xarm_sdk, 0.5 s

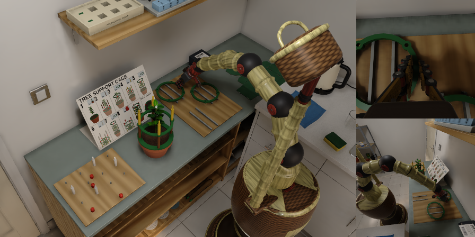R 853 29 40, 50 10 -86, 20 -98 0, 13. Camera -411 935 1463, 54 -39 -75, -53 -85 6
arm.set_servo_cartesian([853.2, 28.8, 39.8, 180.0, -30.4, 11.5])
arm.set_gripper_position(82)

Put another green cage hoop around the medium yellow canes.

arm.set_servo_cartesian([835.8, 40.8, 112.8, 179.8, -30.3, 13.5])
arm.set_gripper_position(1)
